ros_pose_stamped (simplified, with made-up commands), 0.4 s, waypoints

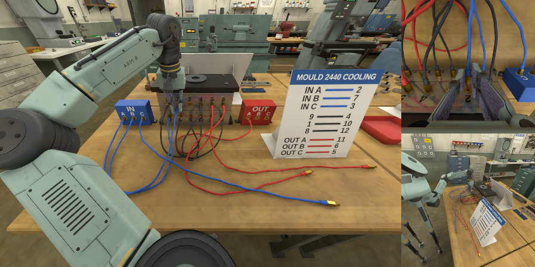R 715 -46 133, 13 -3 -99, 25 97 0, 13. Base. Head -14 41. Camera 237 -21 405, 73 -19 -66, -25 -97 0
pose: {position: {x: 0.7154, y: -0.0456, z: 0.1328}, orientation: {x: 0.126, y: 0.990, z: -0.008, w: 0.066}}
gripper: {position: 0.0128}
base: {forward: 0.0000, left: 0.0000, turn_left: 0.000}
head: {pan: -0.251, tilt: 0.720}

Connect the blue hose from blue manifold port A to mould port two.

pose: {position: {x: 0.7247, y: -0.0480, z: 0.1314}, orientation: {x: 0.122, y: 0.990, z: -0.008, w: 0.065}}
gripper: {position: 0.0000}
base: {forward: 0.0002, left: 0.0000, turn_left: 0.000}
head: {pan: -0.252, tilt: 0.718}
